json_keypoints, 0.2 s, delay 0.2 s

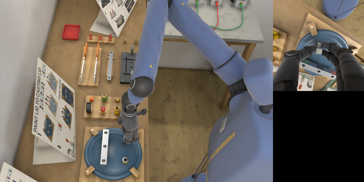R 568 28 93, 0 0 -100, -57 82 0, 14, tips 0 -18 176, 15 19 178, -15 19 178. Base. Camera 467 826 1389, 6 -63 -77, -98 -19 7
{"arm": {"points": [567.6, 27.6, 212.7, 577.8, 13.6, 92.8, 558.2, 41.7, 92.7], "thumb": [0.0, -17.7, 175.7], "index": [15.2, 18.7, 177.5], "middle": [-15.2, 19.5, 177.9]}, "base": [0.0, 0.0, 0.000]}

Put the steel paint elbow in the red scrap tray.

{"arm": {"points": [569.0, 26.4, 214.8, 577.2, 20.9, 94.8, 561.1, 32.7, 94.8], "thumb": [0.0, 10.1, 161.2], "index": [15.2, -2.4, 168.1], "middle": [-15.2, -4.0, 168.1]}, "base": [0.0, -0.1, 0.000]}
